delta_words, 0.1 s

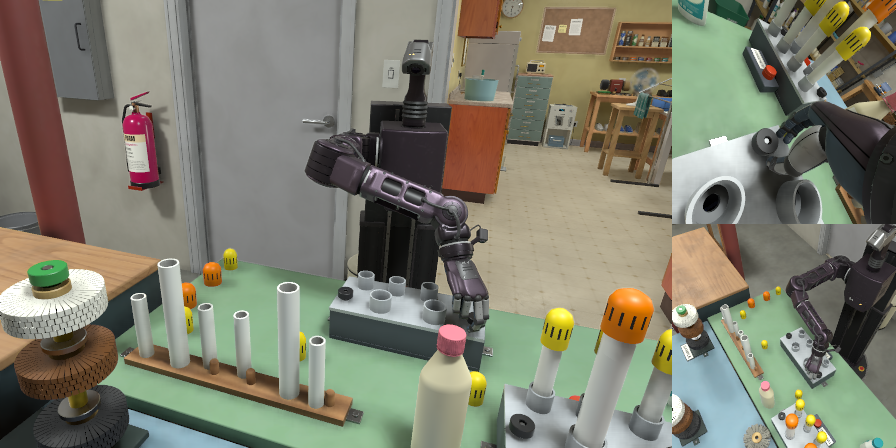R 264 473 714, 1 100 0, 26 0 -97, 28, tips 13 18 105, 19 59 105, 5 59 105, -8 33 56, -18 33 50. Base. Camera 1451, 1 37 93, 100 -3 0

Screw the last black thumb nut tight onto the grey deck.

R right 41 down 1 away 11 cw 1 open 1t501501500i500501500m500501500r500500500l500500499 B500500500
